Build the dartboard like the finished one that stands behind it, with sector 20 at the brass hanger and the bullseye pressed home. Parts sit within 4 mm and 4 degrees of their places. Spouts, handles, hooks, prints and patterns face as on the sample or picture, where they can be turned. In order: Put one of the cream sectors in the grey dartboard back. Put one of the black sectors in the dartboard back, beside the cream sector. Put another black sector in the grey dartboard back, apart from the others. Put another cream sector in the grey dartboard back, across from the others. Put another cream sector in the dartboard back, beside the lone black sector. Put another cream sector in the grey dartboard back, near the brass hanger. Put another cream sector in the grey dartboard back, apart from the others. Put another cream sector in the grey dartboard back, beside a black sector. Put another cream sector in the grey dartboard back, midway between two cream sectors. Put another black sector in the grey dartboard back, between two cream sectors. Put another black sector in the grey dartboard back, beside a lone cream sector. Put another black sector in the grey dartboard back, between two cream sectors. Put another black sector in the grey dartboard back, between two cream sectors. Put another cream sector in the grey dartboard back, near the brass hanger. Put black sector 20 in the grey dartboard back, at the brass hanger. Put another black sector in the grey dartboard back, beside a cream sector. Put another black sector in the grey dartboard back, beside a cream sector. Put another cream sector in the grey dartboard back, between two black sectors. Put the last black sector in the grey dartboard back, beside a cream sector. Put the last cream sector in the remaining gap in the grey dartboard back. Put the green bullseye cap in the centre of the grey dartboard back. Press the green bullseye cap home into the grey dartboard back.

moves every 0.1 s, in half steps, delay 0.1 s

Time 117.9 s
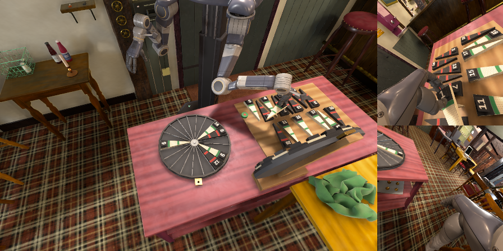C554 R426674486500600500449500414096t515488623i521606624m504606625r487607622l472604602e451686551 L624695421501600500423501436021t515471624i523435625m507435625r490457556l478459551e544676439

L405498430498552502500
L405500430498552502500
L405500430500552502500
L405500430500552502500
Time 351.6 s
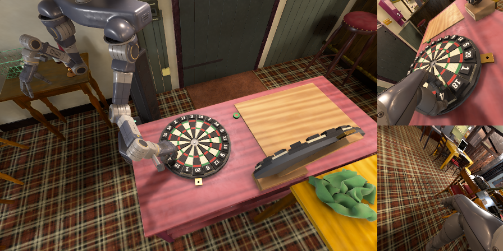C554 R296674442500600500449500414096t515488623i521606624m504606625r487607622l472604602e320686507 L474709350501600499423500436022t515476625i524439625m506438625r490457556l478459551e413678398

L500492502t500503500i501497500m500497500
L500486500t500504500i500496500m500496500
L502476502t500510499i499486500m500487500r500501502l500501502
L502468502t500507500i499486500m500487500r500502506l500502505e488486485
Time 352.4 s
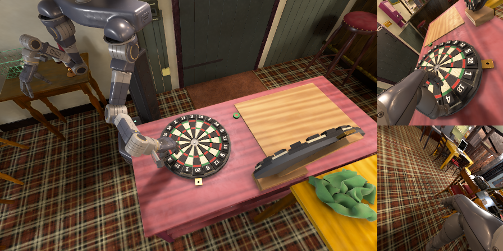C554 R296674442500600500449500414096t515488623i521606624m504606625r487607622l472604602e321686507 L476699350500600499421500438048t515485625i524423626m506422625r490459561l478460555e409673393

L545478523500520500500r500500502
L556488530500526500500r500500502l501500502
L567494537500530500500r500500502
L573498540500534500500r500500502
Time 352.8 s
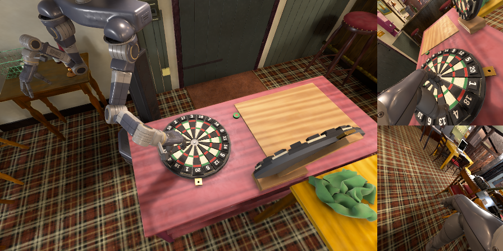C554 R296674442500600500449500414096t515488623i521606624m504606625r487607622l472604602e320686507 L487695356500600499412499453047t515484625i524423626m506422625r490459564l478460558e413676395

L575500542500536500500l500500501
L576500546500536500500r500501501
L574500548500536498500l500501501
L574500548500536498500
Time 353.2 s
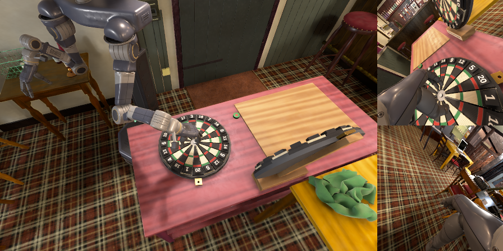C554 R296674442500600500449500414096t515488623i521606624m504606625r487607622l472604602e320686507 L504695365499600500402499478047t515484625i524423626m506422625r490460566l478460559e421679398

L574500550500536498500
L572500552500536500500
L571500554500536500500
L571498556500536498500
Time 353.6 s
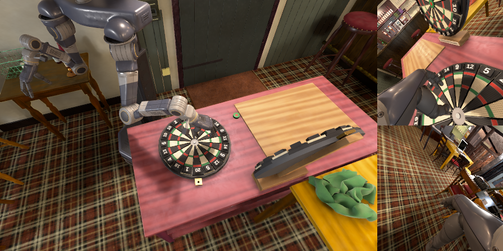C554 R296674442500600500449500414096t515488623i521606624m504606625r487607622l472604602e320686507 L520695376499600500400499506047t515484625i524423626m506422625r490460566l478461560e431680398

L569500560500536498500
L570500562500536500500
L568498563500536500500
L568500565498536498500
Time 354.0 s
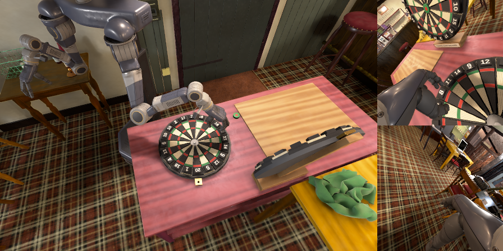C554 R296674442500600500449500414096t515488623i521606624m504606625r487607622l472604602e320686507 L536695388499600500406499533047t515484625i524423626m506422625r490460566l478461560e447677396

L568504569500536498500
L567508571500536498500
L565516571500536500500
L565526571500536500500
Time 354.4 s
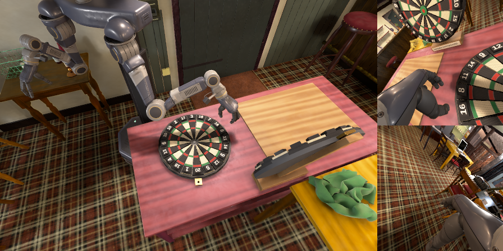C554 R296674442500600500449500414096t515488623i521606624m504606625r487607622l472604602e320686507 L551697403499600500419500558047t515484625i524423626m506422625r490460566l478461560e467671401

L558532568500532498500
L549536559500528498500
L538536546500522498500
L528534535500516498500
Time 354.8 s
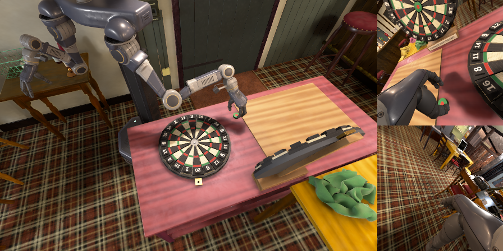C554 R296674442500600500449500414096t515488623i521606624m504606625r487607622l472604602e320686507 L563703415499600500433499574047t515484625i524423626m506422625r490460566l478461560e479666410

L519528522500510498500
L512520513500506498500
L503512508
L500502504
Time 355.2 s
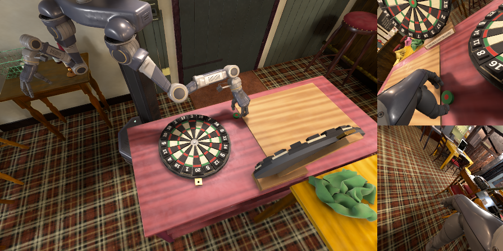C554 R296674442500600500449500414096t515488623i521606624m504606625r487607622l472604602e320686507 L568710421500600500441500580047t515484625i524423626m506422625r490460566l478461560e485663417

L500498502500500500500
hold
hold
L496506500
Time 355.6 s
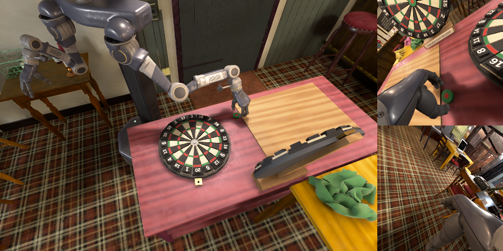C554 R296674442500600500449500414096t515488623i521606624m504606625r487607622l472604602e320686507 L568710421500600500441500580047t515484625i524423626m506422625r490460566l478461560e485663417

L496512498
L496518498e497500494
L496520500
L498516500
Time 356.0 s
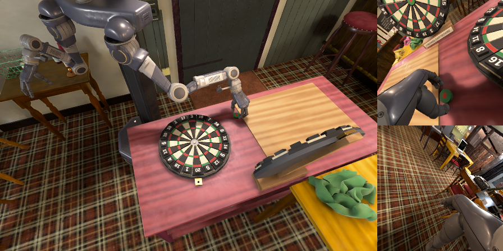C554 R296674442500600500449500414096t515488623i521606624m504606625r487607622l472604602e320686507 L568714420500600499441500580047t515484625i524423626m506422625r490460566l478461560e485664417

L500510502
L500506502
L498502502
hold
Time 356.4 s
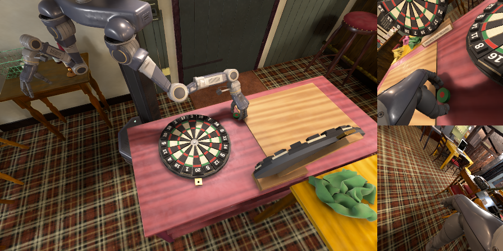C554 R296674442500600500449500414096t515488623i521606624m504606625r487607622l472604602e321686507 L568716421500600500441500580047t515484625i524423626m506422625r490460566l478461560e485664417

hold
hold
Lt500494500i500505500m500505500
hold
Li500506500m500505500
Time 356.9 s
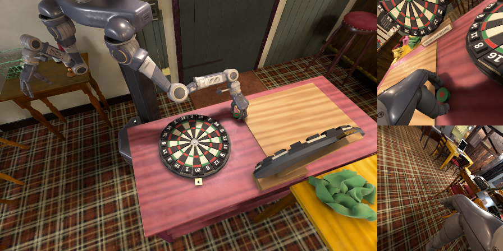C554 R296674442500600500449500414096t515488623i521606624m504606625r487607622l472604602e320686507 L568716421500600500441500580042t515482625i524425626m506424625r490460566l478461560e485664417

Lt500495500i500506500m500505500
Lt500496500i500506500m500505500
Lt500495500i500506500m500505500
Lt500498500i499502500m500501500
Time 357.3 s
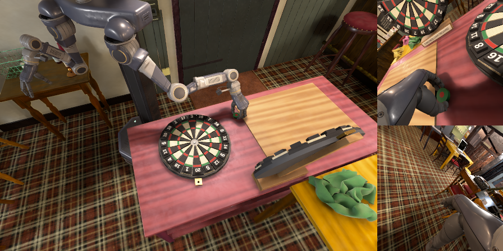C554 R296674442500600500449500414096t515488623i521606624m504606625r487607622l472604602e320686507 L568716421500600500441500580032t515478625i524431626m506430625r490460566l478461560e485664417

Lt501489498i499505499m500503499r500499499l501500499
Lt502480495i498508497m500507497r500500497l501500497
Lt503475492i499512496m500510496
L500496500r500500497
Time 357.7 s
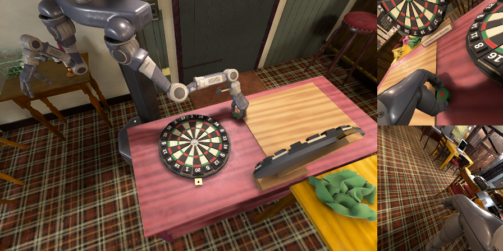C554 R296674442500600500449500414096t515488623i521606624m504606625r487607622l472604602e320686507 L568716421500600500441500580030t515476624i524431625m506431625r490460564l479461557e485664417

L498490500t502476493i498514497m500511497r500500497l501499497
L498482502m499512496r500500497
L498474502r500500497
L498464498i498514496r500500497l500500498
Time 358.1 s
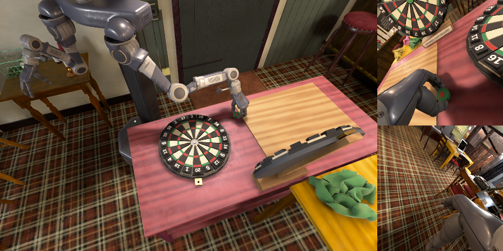C554 R296674442500600500449500414096t515488623i521606624m504606625r487607622l472604602e320686507 L568713421500600500441500580030t515476624i524432626m506431625r490460561l479460555e485664417

L491456495500502500500
L483452490500504500500m500511496r500499497l500500498
L472456481500506500500
L456462471500510500500
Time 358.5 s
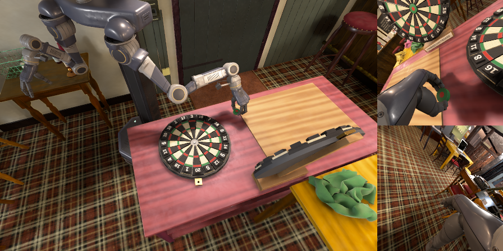C554 R296674442500600500449500414096t515488623i521606624m504606625r487607622l472604602e321686507 L564703418500600500443500582029t515476624i524432626m506431625r491459557l479460552e483663413

L443468460500512500500r499499499l500499499
L434472451500516502500
L423478445500518502500
L416482439500520500500r500498499l500499499
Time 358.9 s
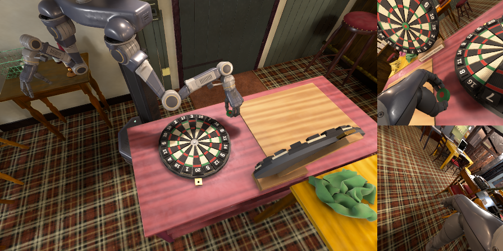C554 R296674442500600500449500414096t515488623i521606624m504606625r487607622l472604602e320686507 L552697409500600500451500587029t514476624i524432626m506431625r490459557l479459551e477667408

L414486437498520500500e440526471
L414492437498520502500
L414496439500520502500
L416500439500520502500
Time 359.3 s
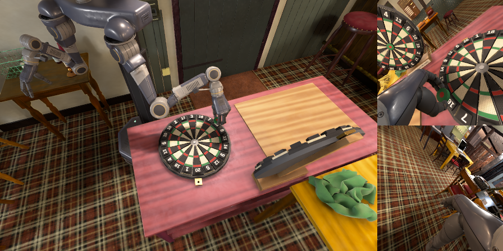C554 R296674442500600500449500414096t515488623i521606624m504606625r487607622l472604602e321686507 L533695395500600500465500594029t514476624i524432626m506431625r490457556l478458551e463674402

L416506439498520502500
L421514443498518502500
L430522450500516502500
L443528458500514500500
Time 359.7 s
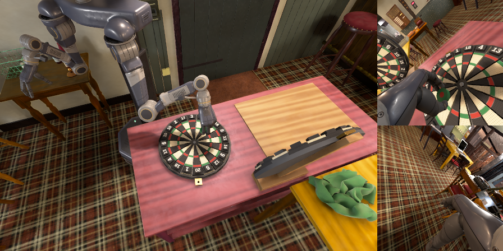C554 R296674442500600500449500414096t515488623i521606624m504606625r487607622l472604602e321686507 L513698380500600501480499598029t514476624i524432626m506431625r490457556l478458551e445682404

L456534469498510500500
L469534479498506502500
L481528488498504500500e477510513
L489518495e485506506
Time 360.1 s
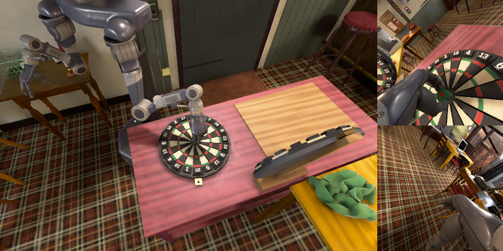C554 R296674442500600500449500414096t515488623i521606624m504606625r487607622l472604602e320686507 L505705375500600500486500599029t514476624i524432626m506431625r490457556l478458551e437685409

L496508498500502500500e495502505
hold
hold
hold
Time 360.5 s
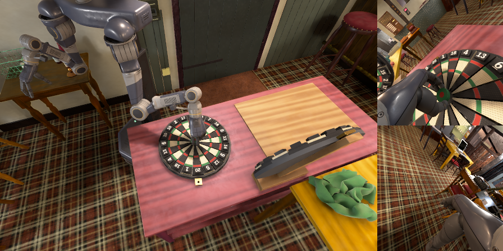C554 R296674442500600500449500414096t515488623i521606624m504606625r487607622l472604602e320686507 L504706374500600500487500599029t514476624i524432626m506431625r490457556l478458551e436685410

hold
L500504502
L500508502
L500508502
L500506502
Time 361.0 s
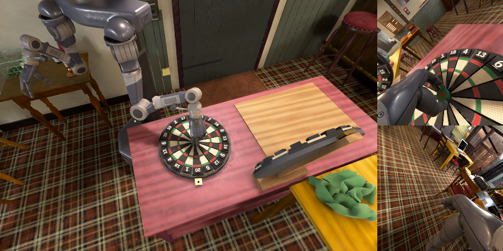C554 R296674442500600500449500414096t515488623i521606624m504606625r487607622l472604602e320686507 L504707374500600500487500599029t514476624i524432626m506431625r490457556l478458551e436686410

hold
L500500500
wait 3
L500500502
L500502502
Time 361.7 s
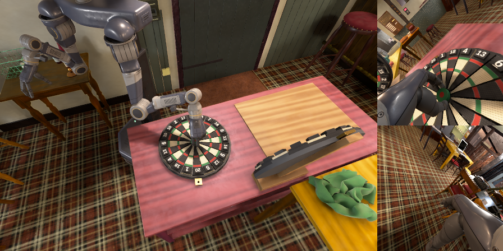C554 R296674442500600500449500414096t515488623i521606624m504606625r487607622l472604602e320686507 L504708374500600500487500599029t514476624i524432626m506431625r490457556l478458551e436686410

L500504502
L500504502
L500504502
hold
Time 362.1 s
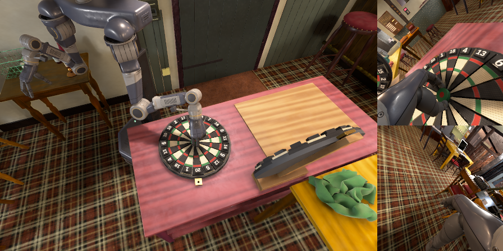C554 R296674442500600500449500414096t515488623i521606624m504606625r487607622l472604602e320686507 L504709374500600500487500599029t514476624i524432626m506431625r490457556l478458551e435686411

hold
Lt501482495i499510497m500508497
L500498502t500494499i500503499m500503499
L500496502t500501500i500499500m500499500
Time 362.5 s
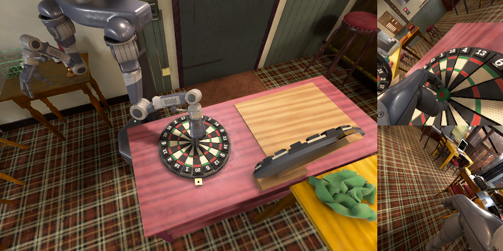C554 R296674442500600500449500414096t515488623i521606624m504606625r487607622l472604602e320686507 L504709374500600500487500599030t514477624i524432626m506431625r490457556l478458551e435686411

L500494502t500502500i500498500m500498500
L500490502t500503500i500497500m500497500
L500484502t500503500i500496500m500496500
L500484502m500497500
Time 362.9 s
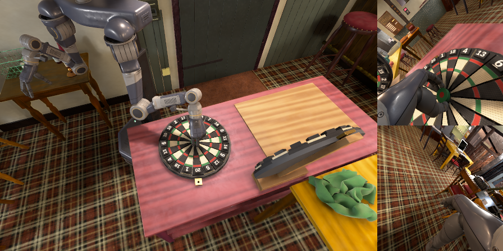C554 R296674442500600500449500414096t515488623i521606624m504606625r487607622l472604602e320686507 L504707374500600500487500599037t514480624i524429626m506428625r490457556l478458551e436686410

L500488502t501500500m500499500r500502504l500501503
Lr500501504
Lr500502507l501502506
L500498502l500501503
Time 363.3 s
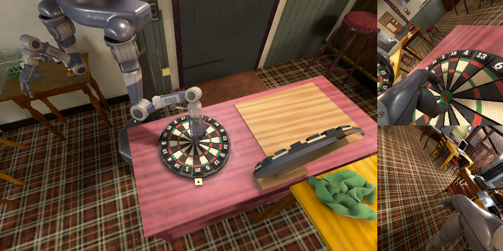C554 R296674442500600500449500414096t515488623i521606624m504606625r487607622l472604602e320686507 L504706374500600500487500599039t515480624i524427626m506427625r490459560l478460554e436685409

Lm501500500r500500504
Lr500500502l500500502
Lr500500502
Lt500495500i500506500m500504500r500501502l501500503
L500502504i500507500m500505500
